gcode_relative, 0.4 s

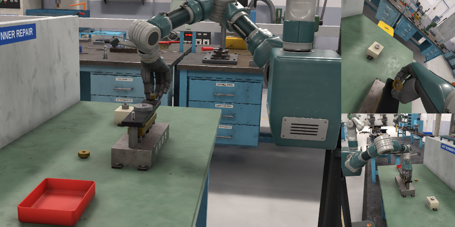R 464 -240 145, -1 2 -100, -13 -99 -1, 23, tips 16 28 124, 21 66 125, 4 67 125, -13 61 122, -28 62 109. Base. Camera 173 1201 450, 15 -96 -24, -99 -16 2

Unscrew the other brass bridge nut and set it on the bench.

G91 G1 X-1.3 Y2.0 Z-0.5 A0.3 B-0.5 C44.4 S8.3
M100 (thumb) 0.2 4.6 -1.9
M100 (index) 0.2 -1.9 -0.9
M100 (middle) 0.0 -1.1 0.0
